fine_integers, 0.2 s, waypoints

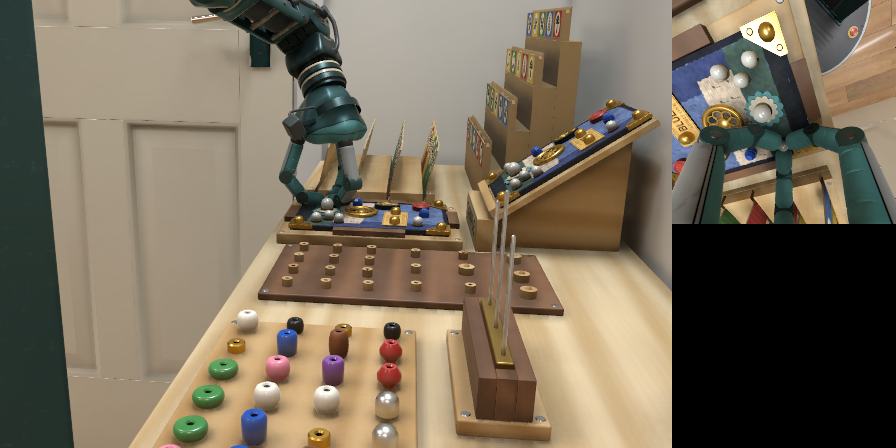R 291 70 8, 1 0 -100, -13 99 0, 8, tips 0 -12 135, 10 6 135, -11 6 135. Base. Camera -110 -777 248, 42 86 -27, 90 -44 2
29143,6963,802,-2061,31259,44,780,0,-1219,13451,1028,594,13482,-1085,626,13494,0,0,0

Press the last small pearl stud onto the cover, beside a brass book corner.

29133,6959,897,-2066,31331,-1,0,0,-1219,13551,928,594,13482,-985,626,13494,5,1,0
